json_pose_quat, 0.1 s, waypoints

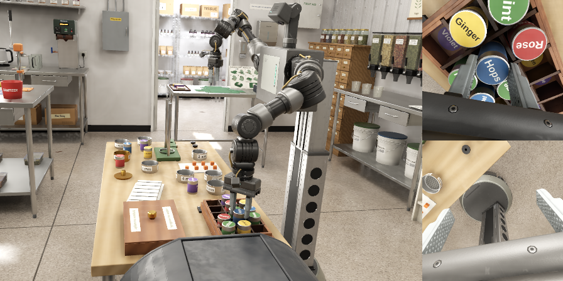R 319 -380 383, 0 0 -100, -48 -88 0, 110. L 432 653 78, -1 0 -100, 72 -69 0, 40. Base. Camera 782 1747 625, -21 -94 -26, -98 20 6
{"right": {"position": [0.319, -0.380, 0.383], "rotation": [0.000, -0.969, 0.247, 0.001], "gripper": 0.110}, "left": {"position": [0.432, 0.653, 0.078], "rotation": [0.000, -0.920, -0.393, 0.003], "gripper": 0.040}, "base": [0.000, 0.000, 0.000]}

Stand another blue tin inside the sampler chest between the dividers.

{"right": {"rotation": [0.000, -0.970, 0.244, 0.003]}, "left": {"position": [0.431, 0.653, 0.069], "rotation": [0.002, -0.922, -0.386, 0.000], "gripper": 0.033}}
